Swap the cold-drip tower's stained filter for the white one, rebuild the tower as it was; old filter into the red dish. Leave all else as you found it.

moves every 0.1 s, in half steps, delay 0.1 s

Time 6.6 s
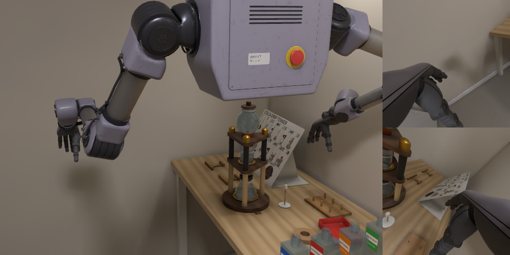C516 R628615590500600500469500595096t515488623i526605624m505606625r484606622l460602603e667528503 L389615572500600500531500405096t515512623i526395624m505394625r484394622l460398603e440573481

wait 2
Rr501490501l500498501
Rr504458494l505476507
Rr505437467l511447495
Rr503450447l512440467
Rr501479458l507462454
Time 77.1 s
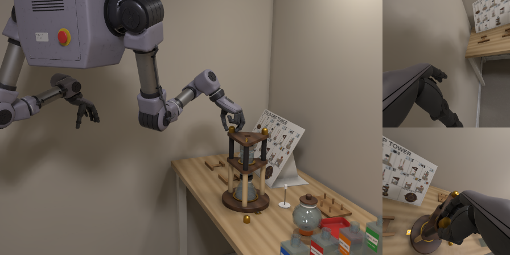C516 R541600603499600501596501472024t515527624i522567625m505566625r489540566l473538559e469572543 L383603640501600500452501412096t515512623i526395624m505394625r484394622l460398603e334569548

R501498501497598500500t500504500i500497501m500500499
R500496500497558500500t500498500m500500499
R497498500497506500500t500499500m500498499
R497500500499446501500t501507498i500498499m500494499r500500499
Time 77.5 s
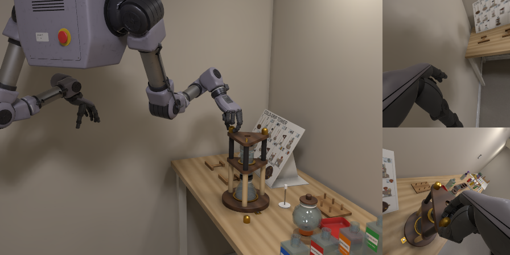C516 R541600603500600501567500426022t515528624i522564626m505567625r489540566l473538559e476565556 L383603640501600500452501412096t515512623i526395624m505394625r484394622l460398603e334569548

R497502500499406501500t501517495i500494497m500490497r500500497l500500497
R496502499500386500500t502523492i499490496m500488495
R499500499500384500500t501521493r500500497
R499500499501386499500m500488495r500500497l500500498
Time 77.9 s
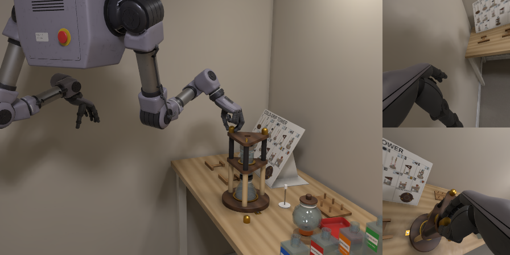C516 R540600603499600500598501481016t516532623i522562624m505565625r489540563l473538557e470571546 L383603640501600500452500412096t515512623i526395624m505394625r484394622l460398603e334569548

R500500497501386499500i499493498l500500498
R500500497501384499500m500489496r500500497l500500498
R501500496500384500500
R503500497500386500500t500521493r500501497l500501498
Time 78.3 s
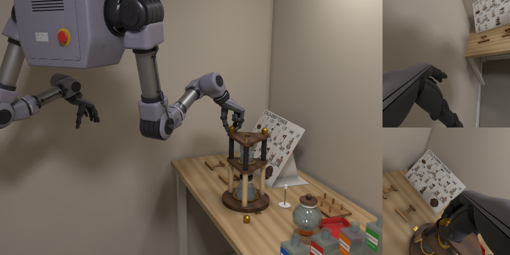C516 R540600603500600500581501558016t516531624i522562624m505564625r489540560l473538554e472575529 L383603640501600500452500412096t515512623i526395624m505394625r484394622l460398603e334569549

R503500497501386499500
R504500498501386499500
R504500498501384501500r500501498l500501498
R506500500500384503500
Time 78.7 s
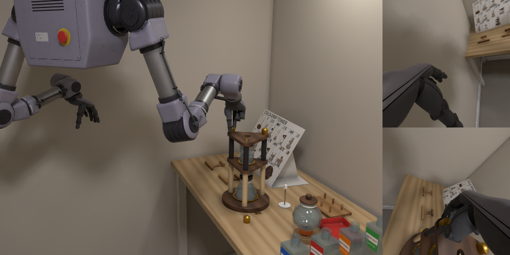C516 R540600602501600499515501599016t517531624i522561624m505563625r488541557l473539553e491573514 L383603640501600500452500412096t515512623i526395624m505394625r484394622l460398603e333569549

R507500498501384501500
R507500501501388501500
R507500501501384501500
R506500503501386501500t498521492r500501500l500501500
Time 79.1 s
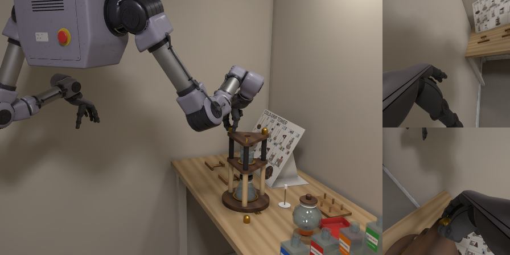C516 R540600601501600499439501579016t517532624i522562624m505564625r488542556l472540551e509565518 L383603640501600500452500412096t515512623i526395624m505394625r484394622l460398603e334569548

R504500504500402503500t498512496i500496499m500494498
R503498506499442501500t500502500i500499500m500498500r500499500l500499500
R502498504500498500500t500499500i500499500m500499500r500499500l500499500
R502500504501556499500t499499500i500500499m500500499
